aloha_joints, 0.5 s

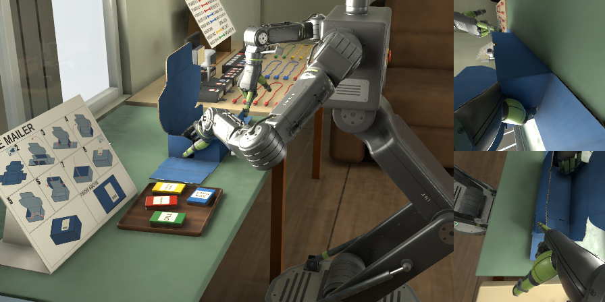R joints 65 62 -72 120 79 -85 -10, 355 -256 84, -21 -45 -87, 35 80 -49, 92, tips 15 -13 123, 28 145 95, 6 43 75, -10 40 66, -21 38 60. L joints 36 51 -61 113 42 -34 -47, 486 127 20, 72 3 -69, 1 100 5, 0, tips 16 -40 124, 20 -53 125, 4 -52 125, -12 -51 120, -27 -49 109. Torso joints 355. Base. Camera -142 1770 727, 27 -89 -37, -96 -29 -1
[0.628, 0.888, -1.068, 1.970, 0.730, -0.589, -0.812, 0.00, 0.016, -0.040, 0.124, 0.020, -0.053, 0.125, 0.004, -0.052, 0.125, -0.012, -0.051, 0.120, -0.027, -0.049, 0.109, 1.135, 1.078, -1.256, 2.100, 1.387, -1.484, -0.167, 0.96, 0.015, -0.013, 0.123, 0.028, 0.145, 0.095, 0.006, 0.043, 0.075, -0.010, 0.040, 0.066, -0.021, 0.038, 0.060, 0.355, 0.000, 0.000, 0.000]

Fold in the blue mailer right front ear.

[0.555, 0.887, -1.054, 1.955, 0.625, -0.516, -0.804, 0.00, 0.019, -0.069, 0.110, 0.020, -0.038, 0.119, 0.004, -0.047, 0.121, -0.012, -0.050, 0.120, -0.027, -0.049, 0.109, 1.186, 0.859, -1.261, 1.880, 1.360, -1.540, -0.179, 0.98, 0.015, -0.013, 0.123, 0.022, 0.150, 0.088, 0.006, 0.043, 0.075, -0.010, 0.040, 0.066, -0.021, 0.038, 0.060, 0.355, 0.000, 0.000, 0.000]
